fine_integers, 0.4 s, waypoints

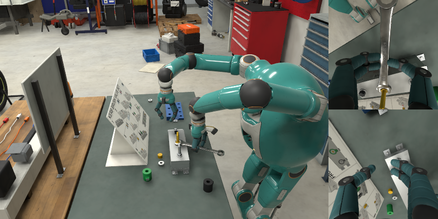R 497 -180 103, 0 1 -100, -86 51 0, 34, tips 0 -26 145, 12 25 147, -12 25 147. L 401 60 68, -9 -11 -99, 63 77 -14, 12, tips 0 17 130, 12 -13 131, -12 -13 131. Base. Camera 732 1007 830, -16 -86 -49, -98 20 -4
49727,-17975,10270,-15521,27240,94,3383,0,-2630,14522,1151,2463,14690,-1152,2464,14670,40058,5959,6764,-10374,-29114,2046,1235,0,1672,13007,1151,-1291,13107,-1152,-1256,13144,0,0,0

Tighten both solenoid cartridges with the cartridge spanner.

49735,-18037,10302,-15457,27282,69,3348,0,-2637,14557,1151,2383,14717,-1152,2392,14681,41349,7494,6869,-12998,-27970,1957,0,0,381,12163,1151,240,12125,-1151,-139,12509,7,-20,0
